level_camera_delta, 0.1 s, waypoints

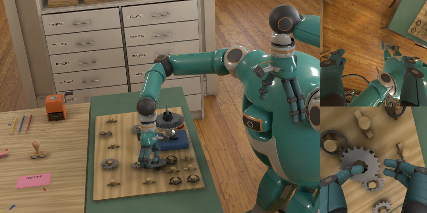R -110 1064 1520, 1 97 -23, -38 -20 -90, 40, tips 0 -29 130, 12 28 130, -12 28 131. L 269 621 1127, 0 100 0, -42 0 91, 126, tips 0 75 145, 12 -74 147, -12 -74 147. Base. Camera 1092, -3 47 88, 100 7 0

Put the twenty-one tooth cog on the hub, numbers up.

R500500500500500500498t500502500i500498500m500498500 L500500500500500500500 B500500500
